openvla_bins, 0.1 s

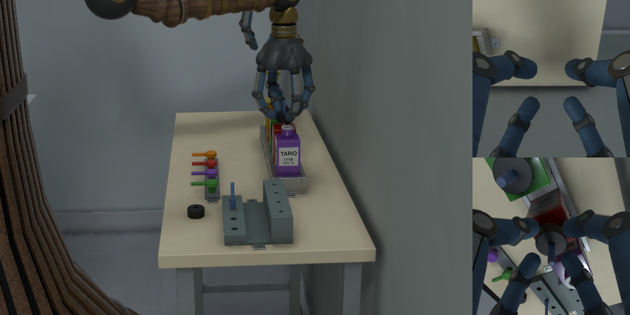R 116 -113 1762, 2 94 34, 37 31 -88, 44, tips 0 -32 179, 31 0 179, 0 31 179, -32 0 178. L 78 -342 2163, 1 94 34, -73 -22 64, 50, tips 0 35 178, 35 0 178, 0 -35 178, -35 1 178. Base. Camera 656, -1 -94 -34

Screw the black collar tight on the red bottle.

128 128 128 127 91 115 58 128 128 128 128 128 128 128 128 128 128 128 128 128 128 128 128 128 128 65 128 128 128 128 128 128 128 128 128 128 128 128 128 128 128
